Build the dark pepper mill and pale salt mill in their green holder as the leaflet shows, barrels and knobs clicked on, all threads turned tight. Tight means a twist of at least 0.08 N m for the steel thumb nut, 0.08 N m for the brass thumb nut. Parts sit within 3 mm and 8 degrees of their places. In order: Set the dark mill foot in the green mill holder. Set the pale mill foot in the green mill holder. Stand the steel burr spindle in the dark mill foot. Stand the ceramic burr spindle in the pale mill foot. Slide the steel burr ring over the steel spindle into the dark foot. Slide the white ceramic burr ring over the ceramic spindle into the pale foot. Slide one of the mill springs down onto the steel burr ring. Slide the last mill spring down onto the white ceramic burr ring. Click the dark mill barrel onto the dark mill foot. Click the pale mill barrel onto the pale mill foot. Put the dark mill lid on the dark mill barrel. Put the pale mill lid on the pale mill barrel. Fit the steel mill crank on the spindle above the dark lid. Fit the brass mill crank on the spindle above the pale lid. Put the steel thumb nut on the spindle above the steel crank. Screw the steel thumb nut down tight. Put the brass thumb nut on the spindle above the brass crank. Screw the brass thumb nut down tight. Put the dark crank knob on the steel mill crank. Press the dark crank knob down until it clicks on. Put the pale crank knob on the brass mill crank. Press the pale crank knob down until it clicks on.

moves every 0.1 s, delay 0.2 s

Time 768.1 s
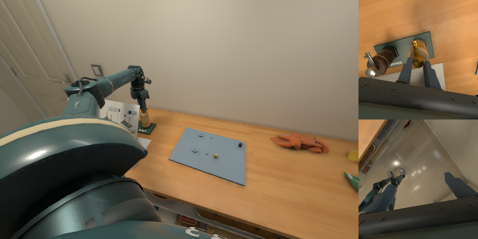C537 R657553188500600500568500427110e589493219 L445608415502600501572500430024e426551341 E547537

hold
L500500500500500500512
hold
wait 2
L500496500
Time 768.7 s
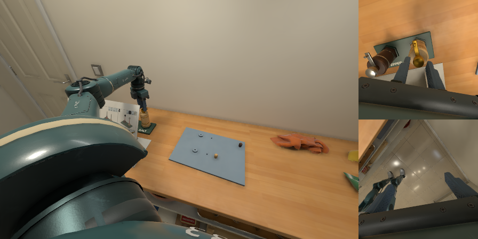C537 R657553188500600500568500427110e589493220 L445608415502600501572499430036e426551341 E547537

L500489500
L500476500
L501463500
L500453500
